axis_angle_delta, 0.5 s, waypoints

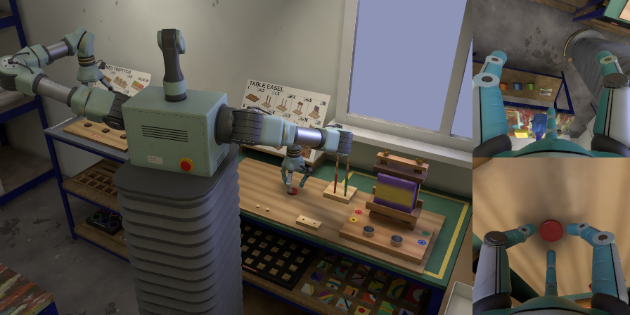R 466 -274 49, 0 0 -100, -44 90 0, 56, tips 0 -36 147, 31 18 147, -31 18 147. L 243 460 441, 0 0 -100, 48 -88 0, 142, tips 0 82 147, 71 -41 147, -71 -41 147. Base. Camera -1136 -600 1131, 81 29 -50, 32 -95 -3

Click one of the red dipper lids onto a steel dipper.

right position: 0.1 0.0 -2.1; gripper: 5.6; thumb: 0.0 0.0 0.0; index: 0.0 -0.1 0.0; middle: 0.0 0.0 0.0
left position: 0.0 0.0 0.0
base: 0.0 0.0 0.0
